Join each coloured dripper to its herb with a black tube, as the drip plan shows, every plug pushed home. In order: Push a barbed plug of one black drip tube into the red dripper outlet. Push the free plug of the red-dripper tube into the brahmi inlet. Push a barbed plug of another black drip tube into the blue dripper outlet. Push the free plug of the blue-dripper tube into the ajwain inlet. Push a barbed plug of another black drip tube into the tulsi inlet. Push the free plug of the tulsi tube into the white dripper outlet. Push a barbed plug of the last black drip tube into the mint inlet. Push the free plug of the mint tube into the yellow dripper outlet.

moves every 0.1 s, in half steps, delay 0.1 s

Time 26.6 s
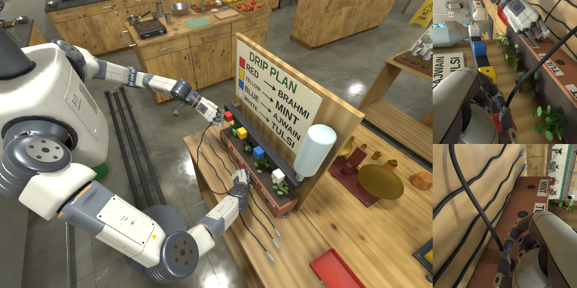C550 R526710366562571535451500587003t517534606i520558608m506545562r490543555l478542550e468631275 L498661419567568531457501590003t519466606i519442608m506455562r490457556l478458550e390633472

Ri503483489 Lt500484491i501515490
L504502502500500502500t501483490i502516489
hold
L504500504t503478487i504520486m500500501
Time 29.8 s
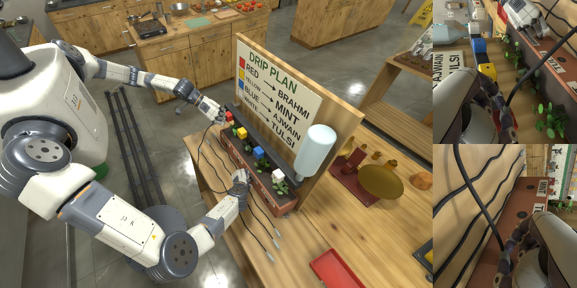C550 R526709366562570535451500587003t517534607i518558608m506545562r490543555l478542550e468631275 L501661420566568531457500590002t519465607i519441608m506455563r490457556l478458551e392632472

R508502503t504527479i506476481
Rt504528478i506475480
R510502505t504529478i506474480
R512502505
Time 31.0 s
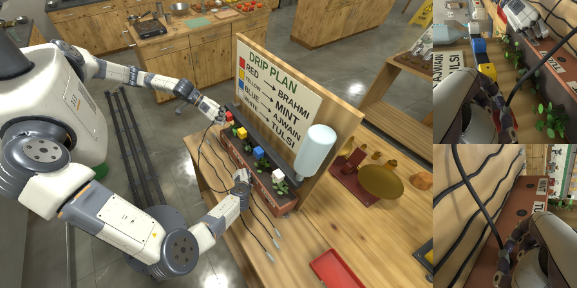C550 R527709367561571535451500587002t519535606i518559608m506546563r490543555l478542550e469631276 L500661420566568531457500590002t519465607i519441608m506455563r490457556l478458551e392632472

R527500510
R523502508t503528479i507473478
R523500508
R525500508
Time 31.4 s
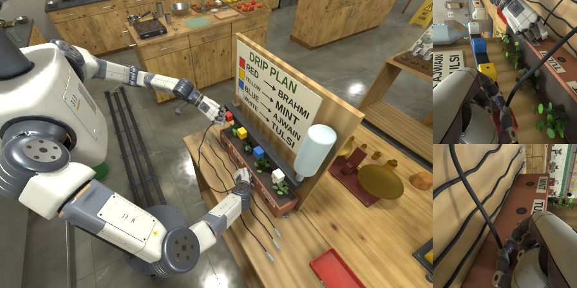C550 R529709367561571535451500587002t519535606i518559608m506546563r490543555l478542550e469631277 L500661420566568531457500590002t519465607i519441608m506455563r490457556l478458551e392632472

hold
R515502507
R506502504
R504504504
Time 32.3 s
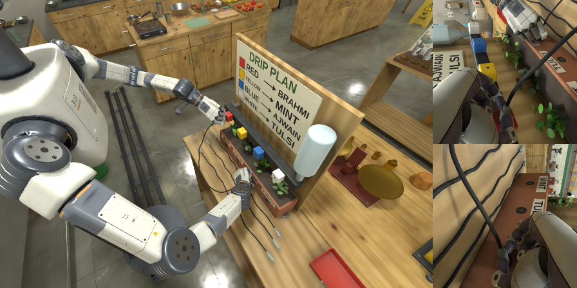C550 R529709367562570535451500587002t520535606i518559609m506546563r490543555l478542550e469631277 L500661420566568531457500590002t519465607i519441608m506455563r490457556l478458551e392632472

R494500500 L496502498
L494502498t503474480i506526480m500500499r500500499
R494500500 Lt502477484i505523484m500499498r500499499
Lt501481487i504520487
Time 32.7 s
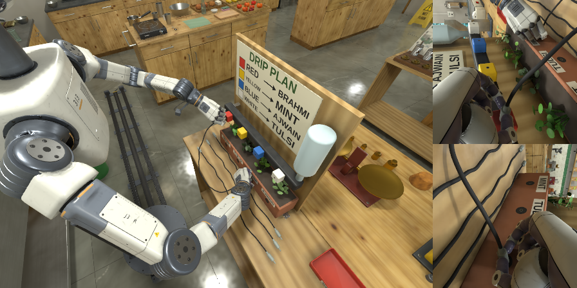C550 R529709367562570535451500587002t520535606i518559609m506546563r490543555l478542550e469630276 L500661420566568531457500590002t519465607i518441609m506455562r490457556l478458550e391632472

Lt502478484i505522484
Lt503476482i506524482m500501501
Rt501515491i504484491 Lt501486492i502514492m500500501
Rt499500500i500499500 Lt501500500i500501500m500499500
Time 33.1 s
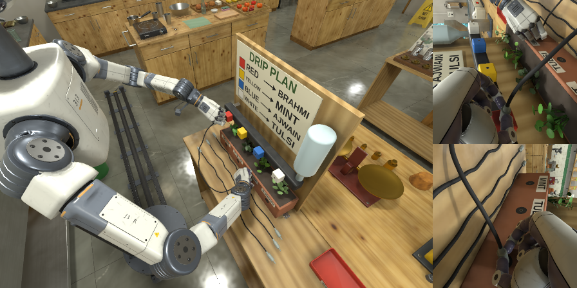C550 R529709367562570535451500587002t520535607i518559609m506546563r490543555l478542550e469630276 L500661420566568531457500590002t519465607i519441609m506455562r490456555l478458550e391632472

Rt500498500i500502500 Lt500502500i497497500m500499499
Rt500496500i499505500 Lt500505501i493495500
Rt500493499i499509499m500499503r500499502l500499501 Lt500508501i497492499m500502503r500501502l500501501
Rt499493500i499506499m500499505r501496503l501498505 Li499494498m500501505r500503504l501502505
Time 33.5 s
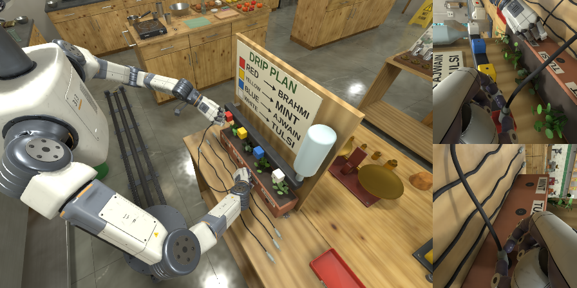C550 R528709367562570535451500587007t519531607i518562609m506545563r490543556l478542550e469630276 L500661420566568531457500590008t518469607i518438609m506454561r490456556l478458550e391632472

Rt499497500i500503499m500500506r500499505l500499504 Lt499502499i500497499m500503508r500501504l500501504
Rt499500500m500500506r500499503l501498504 Lm500502508r500503504l500500504
R498496498m500499505r500501505l501499504 L500496500m500501507r500501506l501501504
R494490496t499501500m500499504l501499504 L496490498
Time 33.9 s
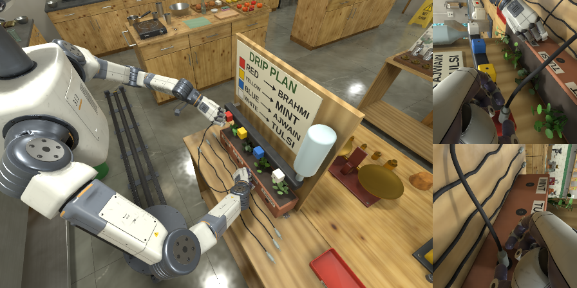C550 R528709367562571535451500587014t518527607i517566608m506544571r490541561l479539556e469630276 L500661420566568531457500590012t518473607i518433608m506457571r490460561l478460556e391632472

R489480493r500501503 L490480495m500499502l501501503
R483468489r500500502 L483468491r500500502
R470462480500504498500 L475464492500496500500
R454466469502508496500 L470466494500488498500
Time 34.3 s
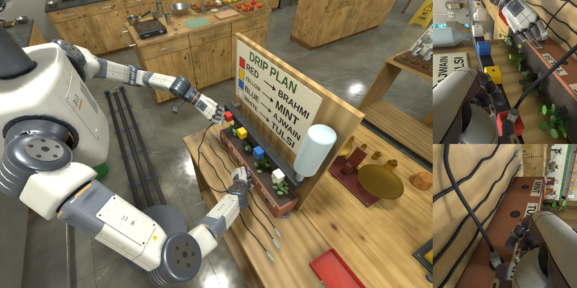C550 R525704365562570534451500587013t517527607i517567608m506544574r490541565l479539559e470627272 L497656419566568531457500590012t517472607i518433608m506456574r490460566l479461559e391632473

R437476454504514494500r500499501 L464476497502480498500
R424486443504520494500 L458486501502472498500
R425494431503524492500 L456494505504466498500
R438496422504528494500 L454498507504462498500
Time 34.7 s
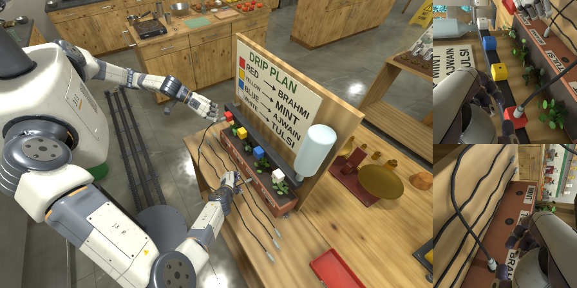C550 R513700356568567528461500592013t517528607i517567608m506544574r490540566l479539559e469618260 L490652419562567541444500583012t517472607i518433608m506456574r490460566l479461559e387635471

R466496414502530494500 L456498507504460498500
R497492408502532496500e466476448 L454498507502460498500
R519490400500534498500 L455506509502460498500
R531490398500534500500 L455520511502460498500
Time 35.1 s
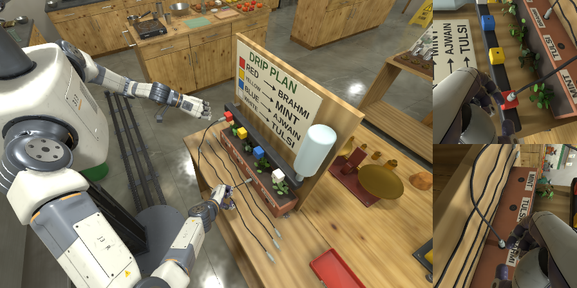C550 R508699338575564514482500598013t517528607i517567608m506544574r490540566l479539559e462613248 L480652421550566557424501566012t517472607i518433608m506456574r490460566l479461559e382642464

R535488397500534500500 L451540514504462500500
R537490397500534500500 L447562516502462500500
R537490399500536500500 L447578516502464500500e445524466
R537492405500536500500 L447588518502464500500e443518466
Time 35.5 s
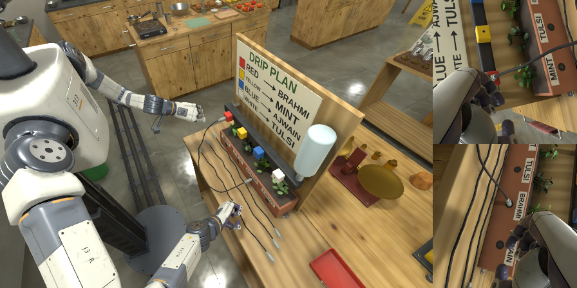C550 R514696317576564496505500600013t517528607i517567608m506544574r490540566l479539559e456607240 L470660425534565568410501544012t517472607i518433608m506456574r490460566l479461559e375649456

R536498419500536500500 L453588517502464502500e453518461
R538502441500538500500 L463582513500464502500e466522452
R539510461498538500500 L480572505500464500500e490528445
R540514473498540500500 L498564500500462500500e511530437
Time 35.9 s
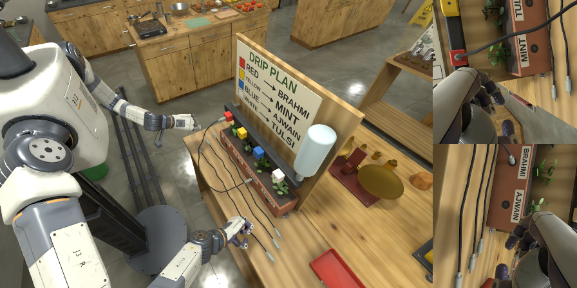C550 R522696301573565477530499595013t517528607i517567608m506544574r490540566l479539559e454604237 L460677428516565575402500520012t517472607i518433608m506456574r490460566l479461559e365653448

R539518481498540500500 L510556493500460500500
R537518483500540498500 L515552491500460500500
R537518483500540498500 L517550491500462500500
R537516481500542500500e525528536 L517550491500462500500
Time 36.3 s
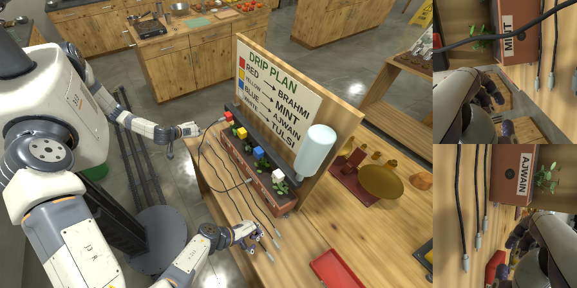C550 R529699296564564458554500584013t517528607i517567608m506544574r490540566l479539559e457609241 L461688427495565576400500493012t517472607i518433608m506456574r490460566l479461559e369659435

R539516483500542500500 L515550491500462500500
R539516485500540500500 L515550491500462502500
R537518483498538500500 L516548493500462502500
R537514483498536500500 L516544493500464500500
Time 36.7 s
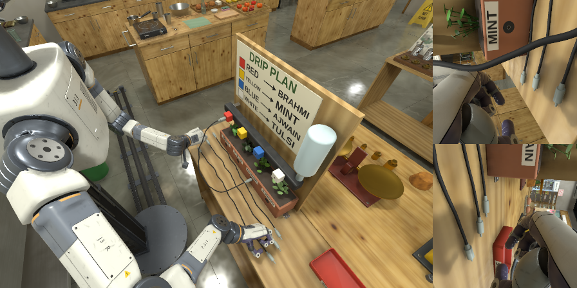C550 R536703292550564442576500565013t517528607i517567608m506544574r490540566l479539559e461615249 L464698425475564572405500468012t517472607i518433608m506456574r490460566l479461559e378661422

R531512486500532500500 L512538493500470500500
R521508490500524500500 L510526495500480500500
R512506495500514500500 L504516496500488500500
hold
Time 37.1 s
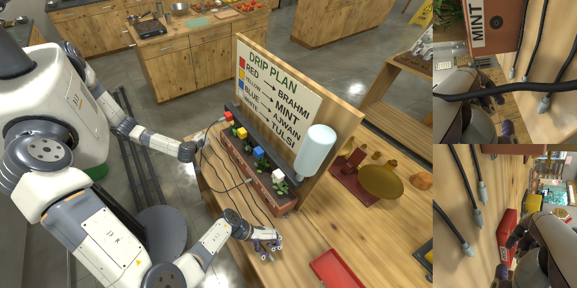C550 R541705289537564433587500549013t517528607i517567608m506544574r490540566l479539559e464620256 L465705424462564567413500451012t517472607i518433608m506456574r490460566l479461559e387661412

L500502500
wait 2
R500500500
hold
R498506500500498500500 L500504500500502500500
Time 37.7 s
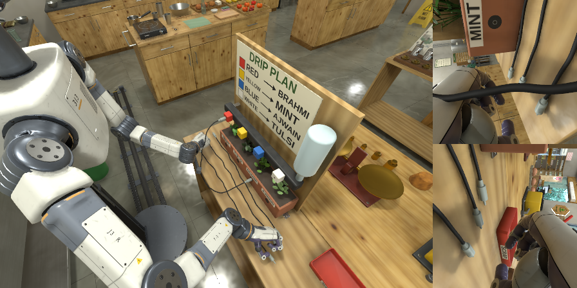C550 R541705289537564433588500548013t517528607i517567608m506544574r490540566l479539559e465620257 L465706424461564566414500449012t517472607i518433608m506456574r490460566l479461559e388661411

R498520498500494500500 L498512500500508500500
R496538498500490500500 L498526502500516500500
R494554498500486500500e497518512 L498540504500526500500
R494556500500486500500 L498548504498528500500
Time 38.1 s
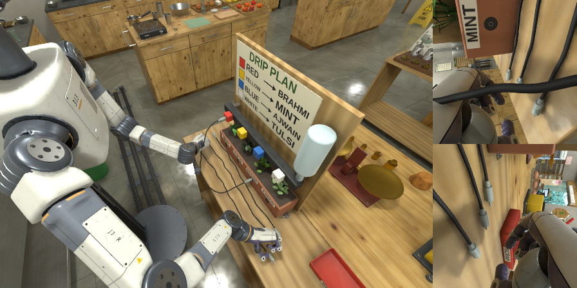C550 R541709289539564434586500551013t517528607i517567608m506544574r490540566l479539559e464622257 L465708424465564568411500454012t517472607i518433608m506456574r490460566l479461559e386661413

R496548500500490500500 L496548504498526500500
R498534500 L496540502500518498500
R500524498 L498530500
R500514500 L500522500
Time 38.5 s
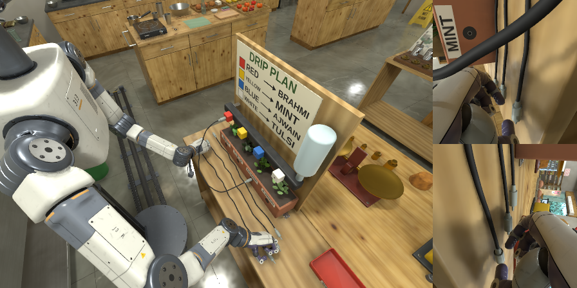C550 R540718289543564437582500557013t517528607i517567608m506544574r490540566l479539559e464626260 L465717425476564573405500469012t517472607i518433608m506456574r490460566l479461559e382662417

L502516500
L500510500
hold
L500502500
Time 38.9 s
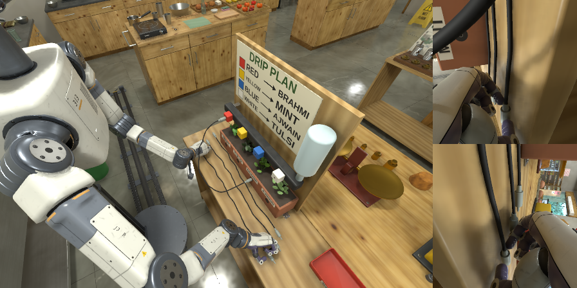C550 R540720289543564437582500557013t517528607i517567608m506544574r490540566l479539559e463627261 L466720425477564573405500470012t517472606i518433608m506456574r490460566l479461559e382662417

R500500500
hold
Rt500505500i500495500 Lt500495500i500505500
R502502500
R502504498i500495500 L498502500i501506500
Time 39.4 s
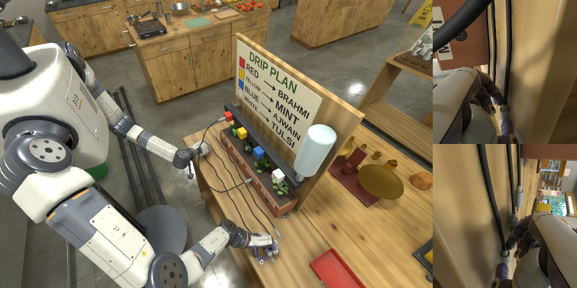C550 R540720289543564437582500557009t517530607i518564608m506544574r490540566l479539559e463627261 L466720425478564573405501470009t517470606i517436608m506456574r490460566l479461559e382662417

Ri501495500 Li501506500
Rt500501500i501495500 Li501506500
R500502500t501502500i501494500 Lt501498500i501506500
Rt500501498i500497498 Lt501499499i501503498
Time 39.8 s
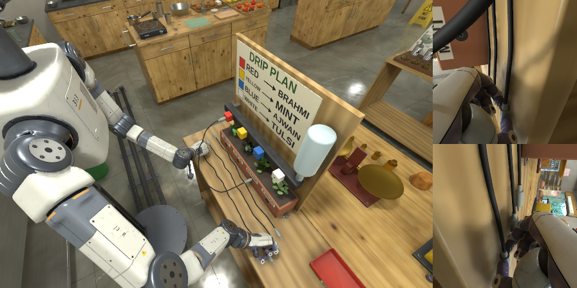C550 R540720288544564437582500557004t517533607i518559609m506544574r490540566l479539559e463627261 L466720425478565573405501470004t517468607i518441609m506456574r490460566l479461559e382662417

Rt501508495i501491494m500500498r500501498l500501498 Lt501492495i501509494m500500498r500500498l500500498
Rt502515491i503486490m500500497r500500497 Lt502485491i503514490m500500497r500500497
Rt501512494i502489494m500500497r500500497l501500497 Lt502484491i503514491m500500497r500500497l501500497
Rt502512493i503488493m500500497r500500497l501501498 L500502500t502482490i503516490m500500497r500500497
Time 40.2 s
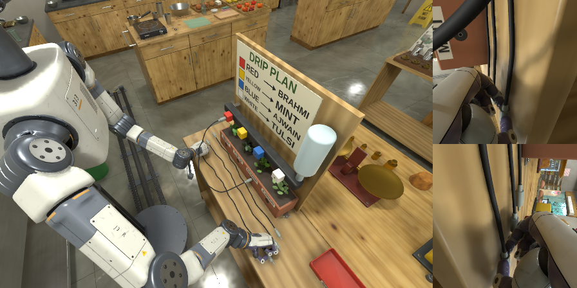C550 R540720288543564437582500557003t517533606i518558608m506544571r490540564l479539557e463627262 L465720425478564573405501470003t517467606i518442607m506456572r490460564l479461558e382662417

Rt502514492i503486491m500500497r500500497l501501498 Lm500500497r500500497l501499497
Rt502515491i501485490m500500497r500500497l500500498 Lm500500497r500500497
Rt502514492m500500497r500500497l500500498 Lt503483490i502517490m500500497r500500497l500500498
Rm500500497l500500498 Lm500500497r500499497l500500498
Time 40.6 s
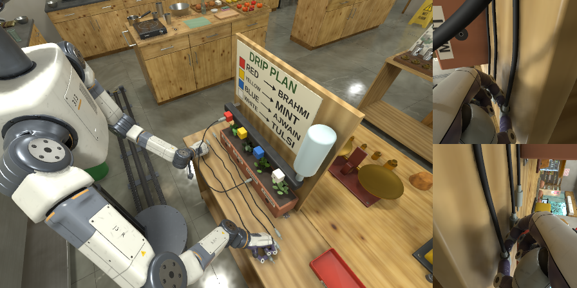C550 R540720289544564437582500557002t517534606i519558608m506544568r490540560l479540554e463627261 L465720425478564573405501470002t517466606i520442608m506456568r490460560l479460554e382662417

Rm500500497r500501497l500501498
Lm500500497r500499498l500499498
Rt502515491m500501498l500501499
Rr499501499l500501499 L500502500
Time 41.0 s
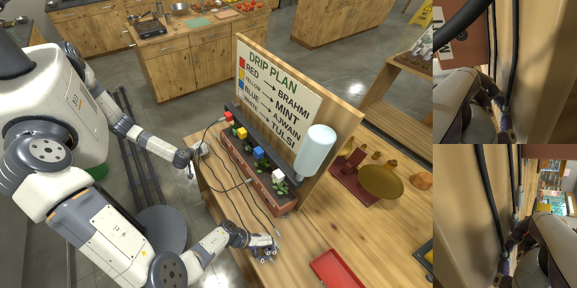C550 R540720289543564437582500557002t518534606i518558608m506544564r490541557l479541552e463627261 L465720425478565573405501470002t517466607i519442608m506456564r490459557l479459552e382662417

R500494500 L500496498m500499499r499499499l500499499
R496486500 L498488496
R492472503500498500500t502514492i503486491m500500499r500502499 L497472492500502500500t503484490i503515491r500498499e495498508
R484462505500496500500t501509494i502490494l500500499 L493458488t502488493i501511494m500499499e491500511
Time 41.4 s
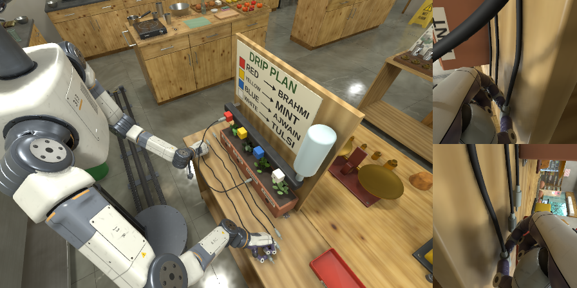C550 R540719289543564437582500557003t518534606i518558608m506545563r490542556l478542551e463626261 L465719424478565573405500470003t517466607i519442608m506455563r490458556l478458551e382662417

R475460510500488500500t500505497i501493497m500501499 L491448489500504500500t502492495i502508496
R467468510500480500500t500505497 L490440495500506502500t501492495
R463476513500470498500 L490434499500508502500
R461482513500464498500t501508495i502492495 L490432503500510500500
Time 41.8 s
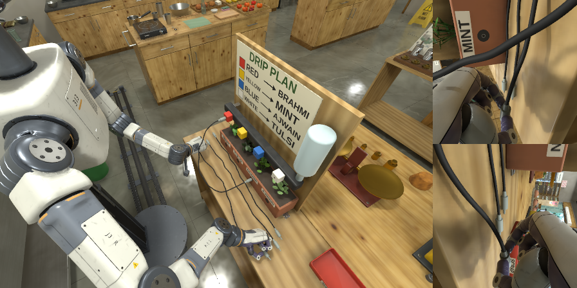C550 R535712291550564442576500565003t518534606i518558608m506546562r490544556l478542550e462621254 L464708423480565574404500474003t518467607i519442608m506454562r490457556l478458551e379662419

R459486515500460500500t501507496 L488434505500510500500t501490494i501509495m500501501
R459488515500458500500t500506496i501493496e485466465 L488434507502512500500t501492495i501508496
R459488517500458500500t500507496i501492496 L490432507502512500500
R461488517500460500500t501509495i502490495m500499501 L492432505500512500500
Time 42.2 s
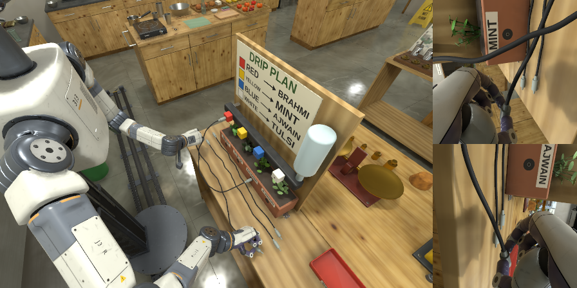C550 R527709294564564457555500583003t518534606i518558608m506546562r490544556l478542550e458616246 L462695424486565575402500481003t518467607i519442608m506455563r490457556l478458551e374661424

R466490523500460502500 L498432502500514500500e496496528
R472492528500460502500i502490494 L506432500500518500500e506494530
R478492534500460500500t500507496i500492495 L518432497502520500500
R483494541502460500500m500501499 L526432494500524500500
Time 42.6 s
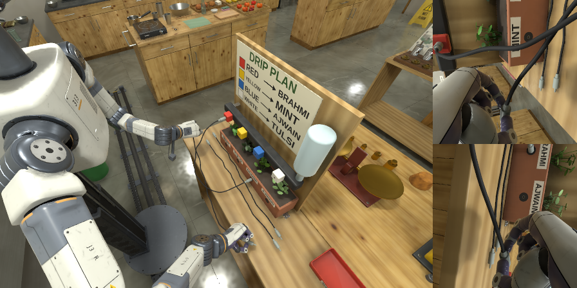C550 R521707300573564476531501595003t518534606i520558608m506545563r490544556l478542550e456611241 L462681424494565576400500492003t518467606i519442608m506455563r490457556l478458551e372660430

R487496543502460500500t500506497i500494496 L527434492500524500500
R487496543500458500500t500507496i502492496 L530432494500526500500
R487494543500458500500t500509494i502490494 L530432494500526500500
R489494543500458500500t500507496i501492496 L530430494500526500500
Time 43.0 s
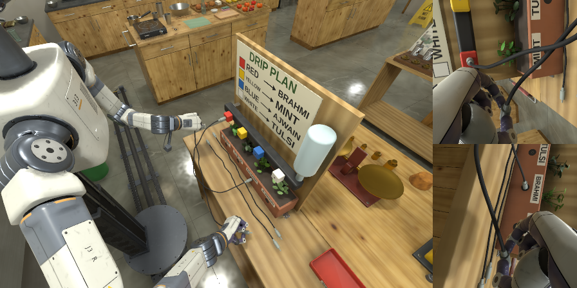C550 R518706309577564498503500600003t518534606i519558608m506546562r490544556l478542550e455610241 L468668422507565576400500509003t518466606i519442608m506455563r490457556l478458551e376659434

R491496543500460500500t501509495i502490494 L529434492500524500500
R491496543500462502500t500505497i501493497 L531438488500524500500e542486521
R497498538500468502500 L536450475500526500500
R502500534500474502500 L541464461500528500500
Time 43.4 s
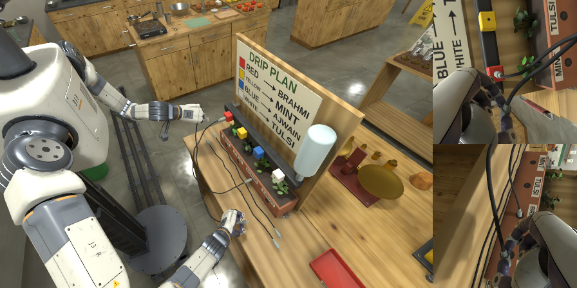C550 R517705318575564517477500597003t518534606i518558608m506546562r490544556l478542550e459609243 L475655420520564574403500526003t518466606i519442608m506455563r490457556l478458551e384657438

R510504527500482500500m500499501 L546482443500530500500
R516504521500488500500 L549494430500530500500
R517506519500492500500 L551500422500530500500
R519504519500494500500 L551502422498530500500t501490494i501509495
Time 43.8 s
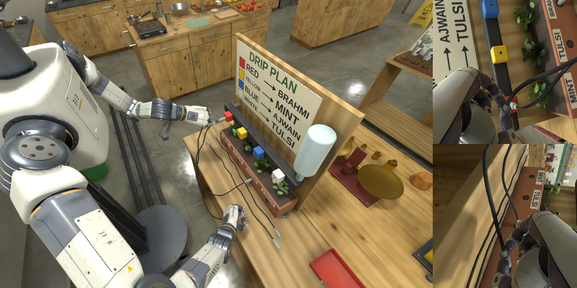C550 R519705324572564526466500594003t518534606i518558608m506545563r490544556l478542550e465607248 L484652408534564569411500545003t518466606i519442608m506455563r490457556l478458551e392655437

R519506519500494500500 L551502424498530498500t501488493i501511494
R519506519500494500500 L552502422498530498500t502487492i502512493
R519506519500494500500 L553500424500530500500t502485491i503514492
R519506517500494500500 L551502424500530500500t502483490i501516490
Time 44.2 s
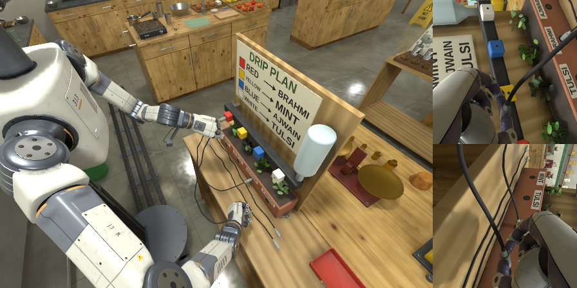C550 R522707328571564529462500593003t518534606i518558608m506545563r490544556l478542550e470608253 L495652393547564560421500562002t518466606i523443608m506455563r490457556l478458551e401654432

R521504517500494500500 L551502424500532500500
R519506517500494502500 L552502422498532500500
R519504519500494500500 L553502424498532500500t503483489
R519506519500492500500 L553502424498530498500
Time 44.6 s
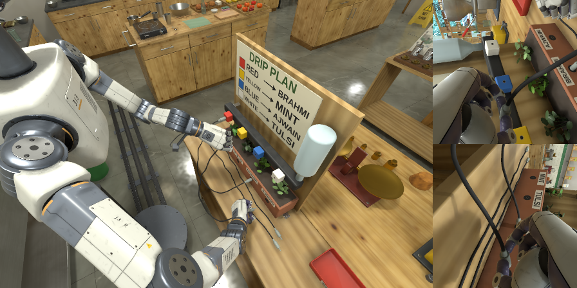C550 R526708331569564532458500591003t518534606i518558608m506545563r490544556l478542550e474608258 L506652377559564549436500577002t517466606i520442609m506455563r490457556l478458551e410651427

R519506519500492500500 L551504432498528500500
R521506517498494502500 L548508442498526500500
R523504516498496502500 L544516465498520502500
R523502514498496504500 L537524485496514502500
